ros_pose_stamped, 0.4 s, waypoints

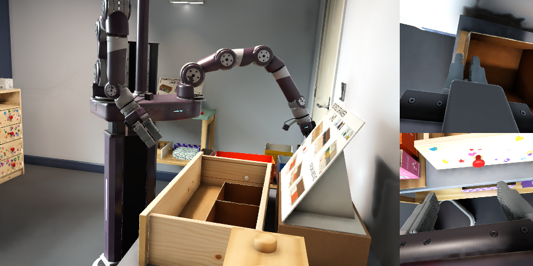R 296 -108 191, 42 49 -77, 75 -66 0, 94. L 359 687 106, 29 31 -91, 73 -68 0, 14. Base. Camera 1432 -692 498, -81 55 -21, 55 83 6
right_pose: {position: {x: 0.2964, y: -0.1078, z: 0.1912}, orientation: {x: -0.855, y: -0.389, z: -0.312, w: 0.142}}
right_gripper: {position: 0.0940}
left_pose: {position: {x: 0.3589, y: 0.6874, z: 0.1064}, orientation: {x: -0.895, y: -0.390, z: -0.197, w: 0.085}}
left_gripper: {position: 0.0142}
base: {forward: 0.0000, left: 0.0000, turn_left: 0.000}

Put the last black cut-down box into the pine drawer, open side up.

right_pose: {position: {x: 0.2963, y: -0.1078, z: 0.1912}, orientation: {x: -0.855, y: -0.389, z: -0.312, w: 0.142}}
left_pose: {position: {x: 0.3592, y: 0.6874, z: 0.1065}, orientation: {x: -0.895, y: -0.390, z: -0.198, w: 0.086}}
left_gripper: {position: 0.0002}
base: {forward: -0.0001, left: 0.0003, turn_left: 0.000}
